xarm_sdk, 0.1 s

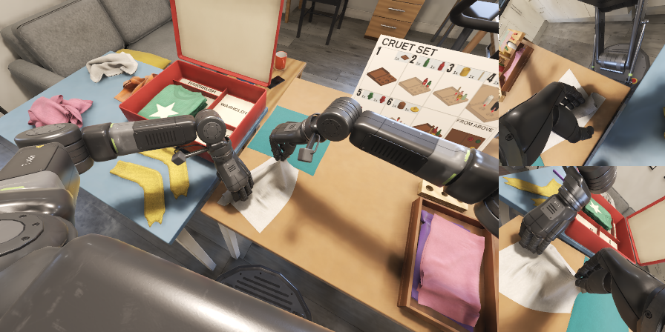R 456 74 96, 0 0 -100, 26 97 0, 0, tips 14 42 125, 22 52 126, 3 50 127, -13 47 122, -28 49 109. L 345 192 21, 13 13 -98, 54 82 18, 51, tips 15 -13 124, 21 -79 125, 4 -80 125, -13 -80 122, -28 -83 109. Base. Head 20 54. Camera 81 26 608, 51 20 -84, 34 -94 -1
right.set_servo_cartesian([456.1, 73.5, 96.2, -179.9, 0.0, 165.0])
right.set_gripper_position(0)
right.move_thumb(13.9, 41.9, 125.2)
right.move_index(21.8, 51.7, 126.0)
right.move_middle(3.4, 50.3, 127.1)
right.move_ring(-12.7, 46.8, 121.8)
right.move_little(-27.6, 49.0, 109.5)
left.set_servo_cartesian([344.8, 191.7, 20.6, 169.5, 2.3, 146.6])
left.set_gripper_position(456)
left.move_thumb(14.8, -13.1, 124.3)
left.move_index(21.1, -79.1, 124.9)
left.move_middle(3.9, -80.1, 125.1)
left.move_ring(-12.7, -80.5, 121.8)
left.move_little(-27.7, -82.7, 109.0)
base.move(0.0, 0.0, 0.0)
head.move(20.1, 54.3)

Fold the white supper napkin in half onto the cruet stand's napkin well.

right.set_servo_cartesian([455.5, 75.0, 103.1, -179.8, 0.0, 163.0])
right.set_gripper_position(1)
right.move_thumb(17.6, 65.1, 115.9)
right.move_index(20.3, 38.6, 121.0)
right.move_middle(4.7, 40.9, 122.7)
right.move_ring(-12.7, 46.7, 121.8)
right.move_little(-27.5, 49.0, 109.5)
left.set_servo_cartesian([343.0, 192.6, 20.6, 169.9, 7.0, 146.6])
left.set_gripper_position(455)
left.move_thumb(14.9, -13.9, 124.3)
left.move_index(21.2, -79.2, 125.9)
left.move_ring(-12.7, -79.7, 121.8)
left.move_little(-27.7, -82.4, 108.7)
head.move(20.0, 54.3)
